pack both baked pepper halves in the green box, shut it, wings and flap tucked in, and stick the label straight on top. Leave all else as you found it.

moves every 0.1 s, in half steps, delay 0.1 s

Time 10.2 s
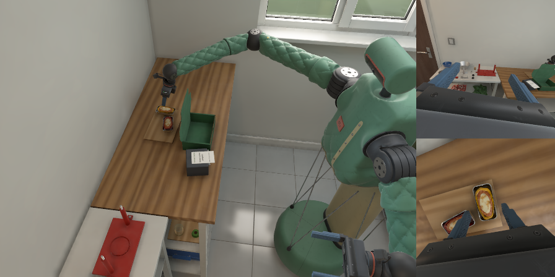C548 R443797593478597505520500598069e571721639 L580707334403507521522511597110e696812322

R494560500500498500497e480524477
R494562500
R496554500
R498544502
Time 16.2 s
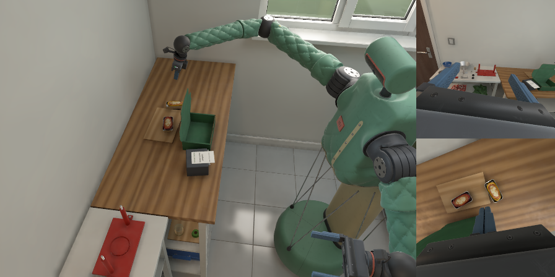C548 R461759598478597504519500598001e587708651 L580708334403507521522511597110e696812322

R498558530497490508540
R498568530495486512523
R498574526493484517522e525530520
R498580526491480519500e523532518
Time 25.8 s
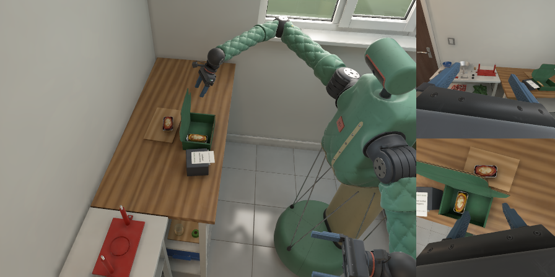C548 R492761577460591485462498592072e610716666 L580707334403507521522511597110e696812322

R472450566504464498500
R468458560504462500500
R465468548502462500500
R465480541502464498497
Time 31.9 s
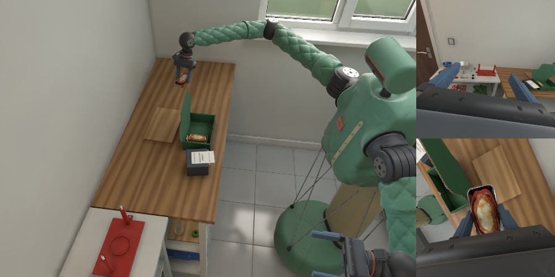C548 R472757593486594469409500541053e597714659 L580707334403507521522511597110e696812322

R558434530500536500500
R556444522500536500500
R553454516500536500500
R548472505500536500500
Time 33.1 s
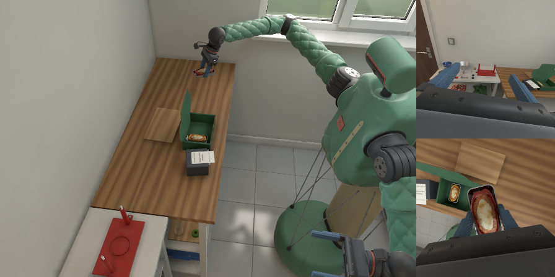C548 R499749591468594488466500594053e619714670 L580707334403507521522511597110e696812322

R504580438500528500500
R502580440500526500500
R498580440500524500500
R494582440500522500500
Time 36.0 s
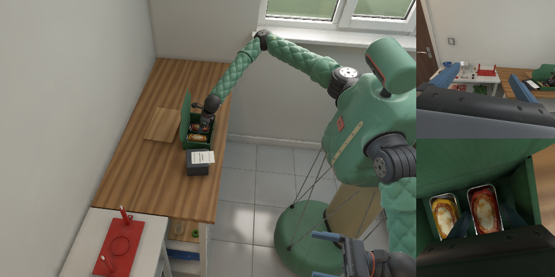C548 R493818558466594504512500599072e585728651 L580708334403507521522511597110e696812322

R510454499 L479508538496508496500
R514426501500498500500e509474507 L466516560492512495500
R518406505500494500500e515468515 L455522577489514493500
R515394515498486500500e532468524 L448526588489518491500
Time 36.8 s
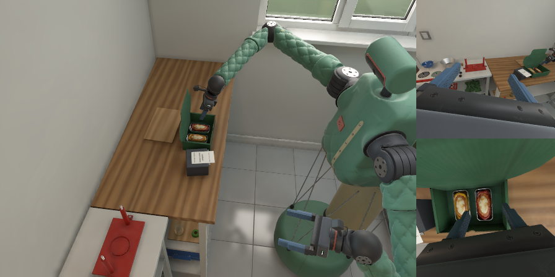C548 R496789562464593498495501600072e597719659 L563716360409520537541519589107e691800312

R496430534496462502496 L446526590487518491495
R496442532498464504500 L448526586489518491500
R494446530498466504494 L450524584489518491494
R496456524498470502500 L459522571491516491500e445414462
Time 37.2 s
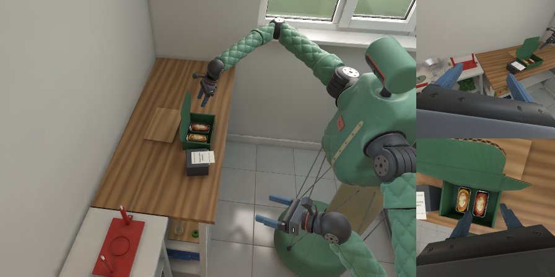C548 R495775569464592485468503595063e606717664 L551722379416529546553523582098e682784303

R495464520496474502500 L464518561491514493500e450416467
R497472518498476502500 L469514550494512494500e439458488
R495470518498476504495 L468516554493512492493e401524519
R493472521498472504500 L462520565491514493500e376554539
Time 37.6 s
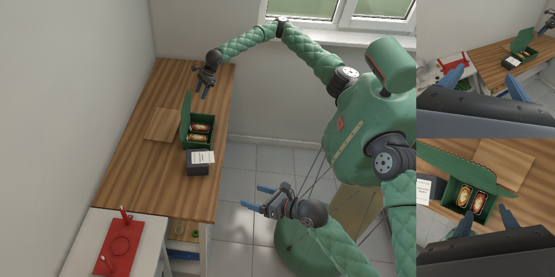C548 R494767574467591477450504586057e611717666 L543727393423537553563524574092e671769297

R490474523498470502495 L455520573491516493494e374542541
R488474525496466502500 L451522582489518491500e371530545
R490476525496464504495 L450524584489518491494
R488478527496462504500 L448526588489518491500
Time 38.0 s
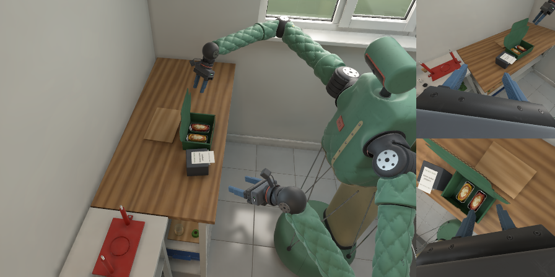C548 R492762578471590468432504573047e612717667 L533732408432546558572525565079e646778305

R486486525498464504496 L450526584489518491493
R484494525498464504500 L450526584489518489500
R484498523496462504500 L449526582489518489494
R481502521496462504500e469498484 L450526584487518491500
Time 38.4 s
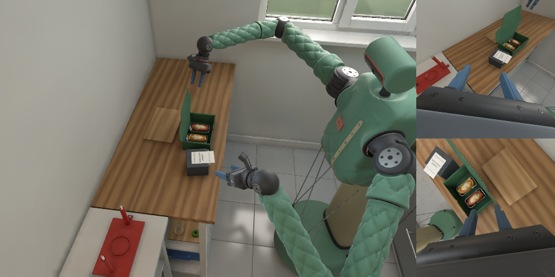C548 R488760584478589459414503552038e612717667 L522738427445555562582524552066e621781317

R481508519498462504500 L450526584489518491494
R481512519498464504500 L449526582489518491500
R481514519498466504497 L447526582489518491494
R485512513498474504497 L448524584489518491500
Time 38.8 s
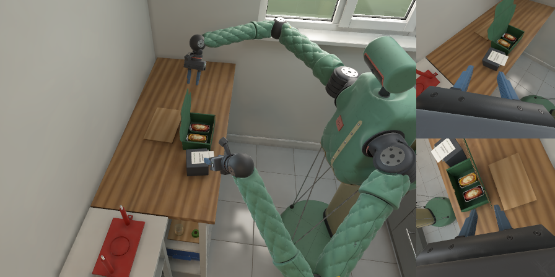C548 R484762590489587452403501526038e607718665 L510745446458564564590521538054e601781332

R491508509498482502500 L450524584489518489495
L451524582489518491500
L449524582489518491496e422488592
L449524582487518491500e424484595
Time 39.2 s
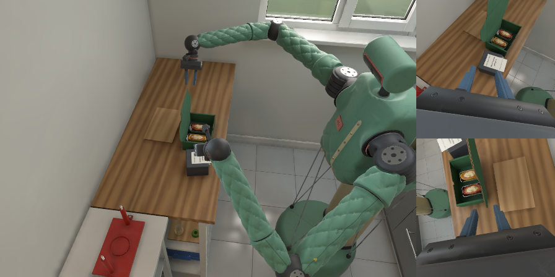C548 R481765592494586450401500512035e604719663 L499751464472572563596517524043e584778348

L447524582487518491500e428478597
L447524582489518491500
L447526580489518491497
L449524578489518491500
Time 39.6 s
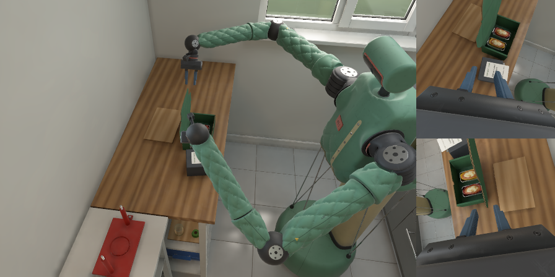C548 R481765592494586450401500512035e604718663 L487757483486579559599511509039e570773367

L449522580489518491500
L451522580489518491500
L457520569491514493500
L467514550494510496500
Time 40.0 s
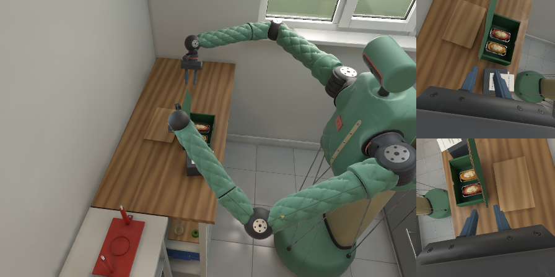C548 R481765592494586450401500512035e604718663 L476763500501585553600503494036e558765388

L478506534496508498500
L491500515498504498500e487492547
hold
hold
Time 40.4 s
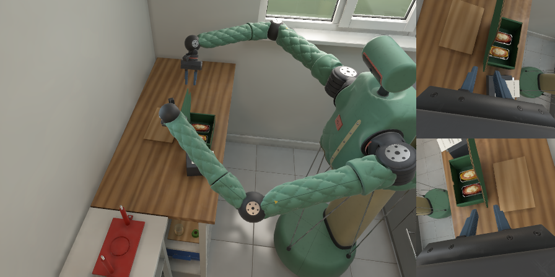C548 R481765592494586450401500512035e604718663 L471765509506587550599500488036e554761399

hold
hold
hold
R504496498 L504496498
R504496496 L504494496
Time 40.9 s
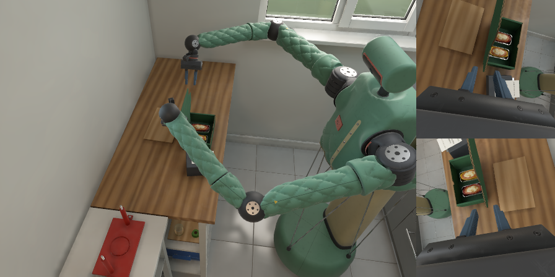C548 R481765592494586450401500512035e604719663 L471766509506587550599500488036e554761400

hold
L504494498
hold
hold
R501512488500500500497 L505514508500500500497
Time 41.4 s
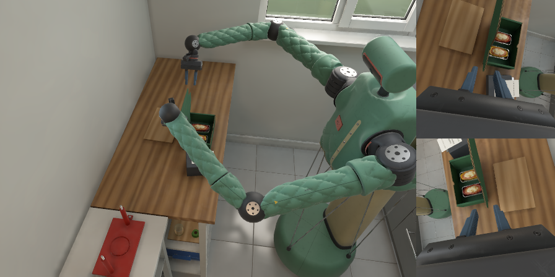C548 R481765592494586450401500512035e604719663 L471765509506587550599500488036e554761399

R500532476500498500491 L505532518
R500552466e467508480 L506554530
R497560460500500500494 L506562534500498500500
R500552464 L506556530500498500487
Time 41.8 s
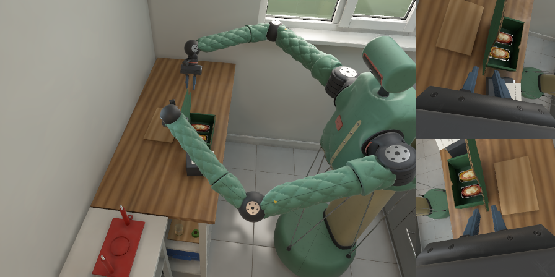C548 R480772588495586450401500511026e602720662 L471772513506587550599500488033e555764402

R502538474 L505536522
R503516484 L507518514
R504500494
L504496498
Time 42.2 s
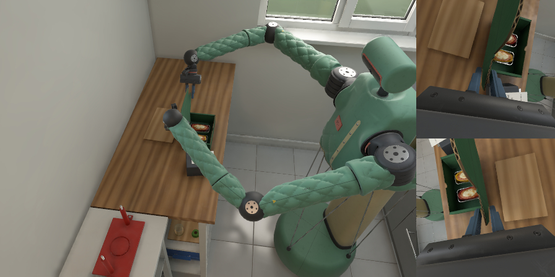C548 R480781582495586450401501512020e600722661 L472781518506587550599499489020e556769405

R504496498500500500480 L502498496500500500480
hold
hold
hold
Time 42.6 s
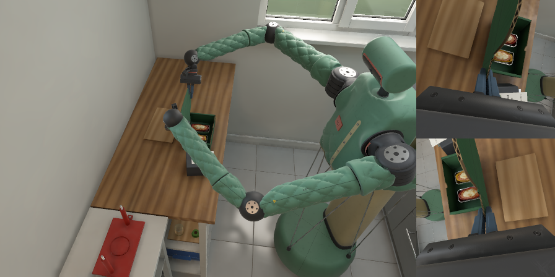C548 R480781582495586450401501512002e600722661 L472781518506587550599499489003e556769405

hold
hold
R504496498500506500507 L504496498500494500507
R506496498500514500500 L506496498500486500500
R508496497500524502500 L510496499500476502500
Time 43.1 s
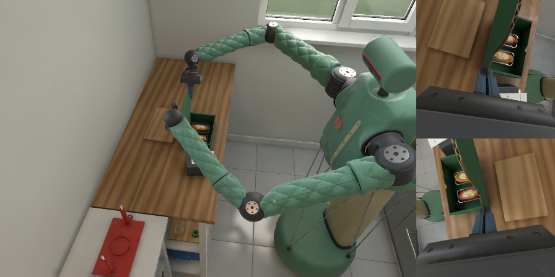C548 R480781582493586450401501515002e600722661 L472781518505587550600499492003e556769404

R512496497500532502500 L510496499500468502500
R512496495500538500500 L512496499500464500500
R512496493500538500500 L510496499500464500500e508518503
R512496493502538500500 L510498501500464500500
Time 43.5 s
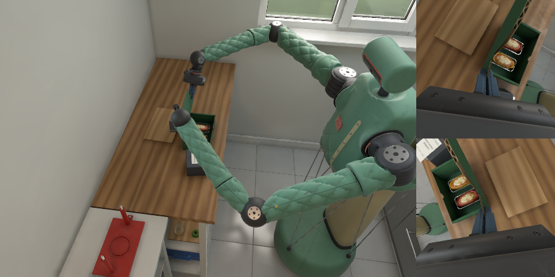C548 R482781582481586453407500538003e605722664 L474781518492587549599500515003e558772400

R512496493500538500500 L510498503500462500500
R510496493500538498500 L510496503500462500500
R510496493500538498500 L508496503500462500500
R509498491500538500500 L508498503500464500500
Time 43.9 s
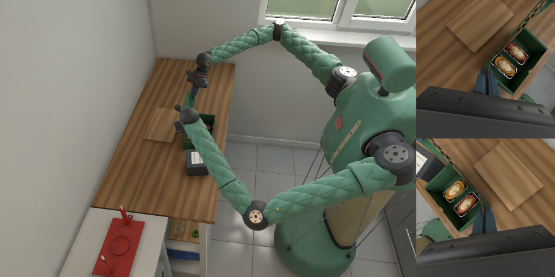C548 R483781581469586461422500562003e610721666 L475781518479587545591500541003e560775398

R509498489500538500500e492494495 L508498503500464500500
R509496489500538500500 L510498503500464500500
R509496489500538500500 L510496503500462500500
R509498489500536502500 L510498503500464502500
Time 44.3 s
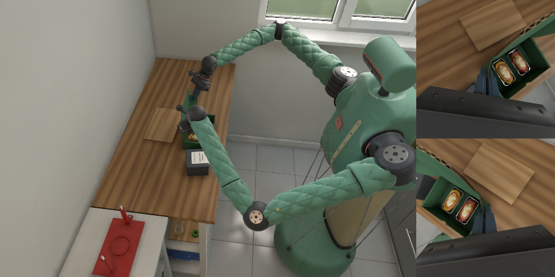C548 R485781579459586471442500582003e612720667 L477781519467586538577500564003e560776398

R509498487500538502500 L510498505500462502500
R511498487500538502500 L510498505500462502500
R511498487500538502500 L511498507500464502500
R511500487500536504500 L513500507500464504500e500514536
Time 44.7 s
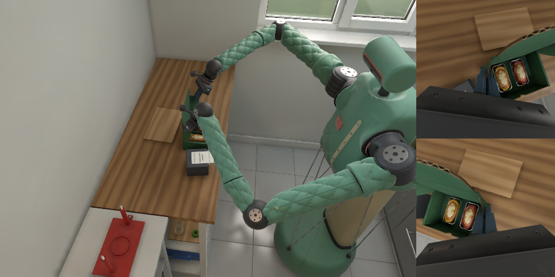C548 R486781578451585484468499595003e611720667 L479782520457586528556501583003e560778400

R513502487500536506500 L514500505500464504500
R517502487501536508500 L516502505502464506500
R517506487499536510500 L517504507502466506500
R521510487497534512500e479504489 L521506507505466508500e498502522
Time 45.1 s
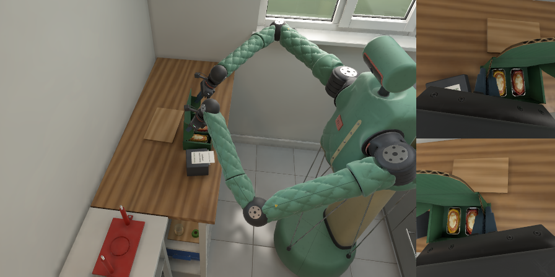C548 R489782576443582498495498600003e609721666 L481782521447583516532502595003e561781405

R525514486497532516500 L522510506505466512507e492486507
R533524488498524522507 L528516504507474518500e493484490
R539534489498514528500 L536524502508482524500e498488474
R539542491500504532500 L540534499506492530500e499482458
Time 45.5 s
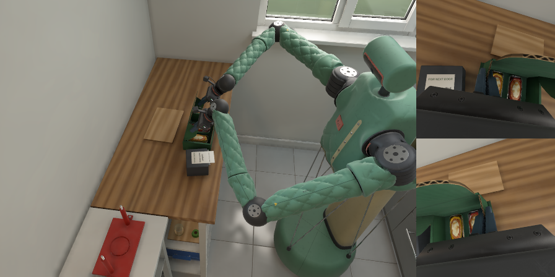C548 R494785573432572510516501599003e608722665 L486785522435576507510499599003e560779405

R536546494502498534500 L540542497504498534500e497470452
R528542494504496530500 L530540498502502528500e493464462
R518534495503496522500 L520532499499502520500e486450477
R514530495503496518500 L514528501499502516500e471410486
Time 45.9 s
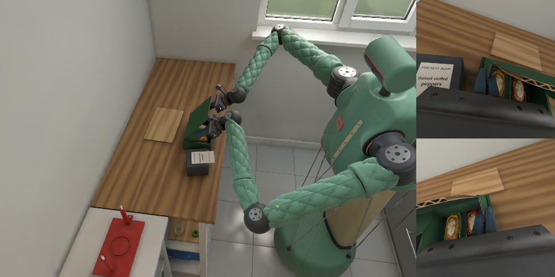C548 R501793573417554512516503599003e613728667 L493792522420559509508497600003e560774394

R512526495503498516500 L514526503499502516500e458368499
R512526495503498516500 L514526503501502514500e457350513
R510520495503498512500 L510520497499502510500e468376524
L506508496498502504500e483432519
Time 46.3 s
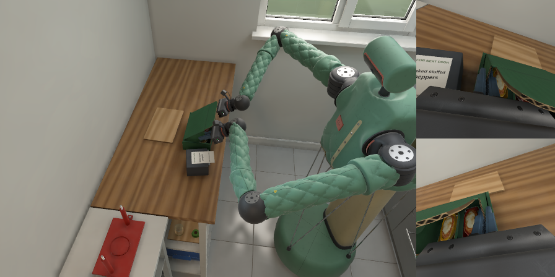C548 R503798572410542512515504599003e613731667 L495798522413548510509496600003e553750392

R504502496502498500500 Le495480510
L502498498
hold
R504498496500498500510
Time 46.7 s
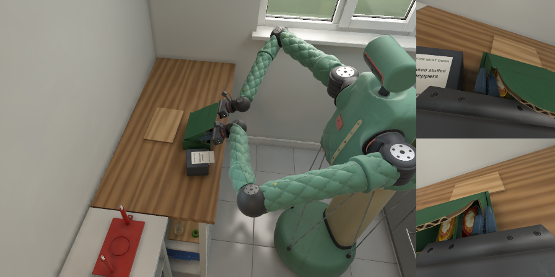C548 R503799572410541512514503599003e613732667 L496799521413548510510497599003e551741393

R506496496
R524488494502500500514
R556472494502500500500
R571456505500494496500
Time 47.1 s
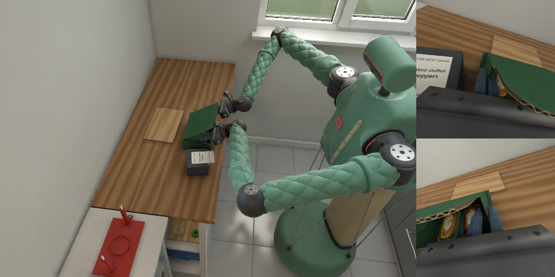C548 R506798571410541512514503599017e614732668 L496799521413548510510497599003e551741394

R556446528497484492500
R529448548495474486500
R504456560495468484500
R486460557493466482507
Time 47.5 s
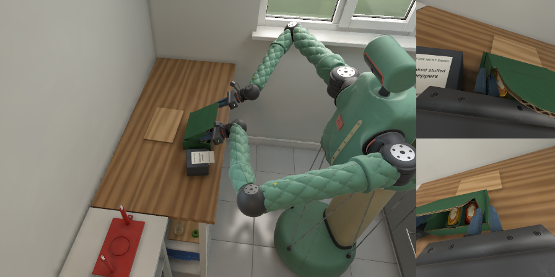C548 R516788578412548498501505600017e634728675 L496799522413548510510497599003e551740394

R477466546493466484500
R476468536493468484513
R476474528495470486500
R477478520495472486509
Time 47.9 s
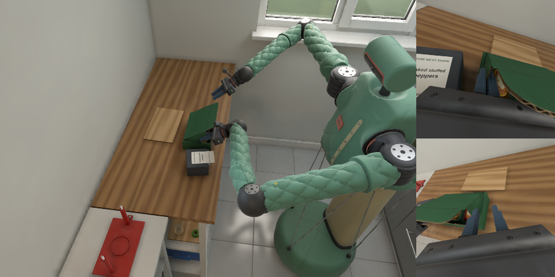C548 R511782588422557476478512597030e651724678 L496799521413548510510497599003e551740394

R477482514495474486500
R474482508493472486500
R474486500493470486509
R472488494495468484500
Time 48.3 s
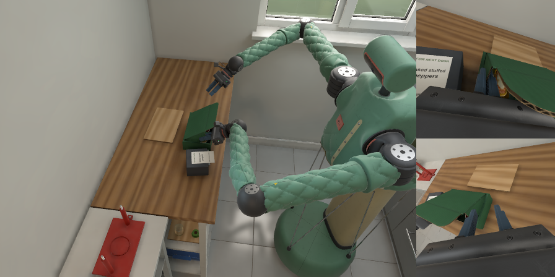C548 R506778591434563458461519590047e650724678 L496799521413548510510497599003e551740394

R467490488495466484508
R467494480493466484500
R468496474493466482509
R468498468493466482500
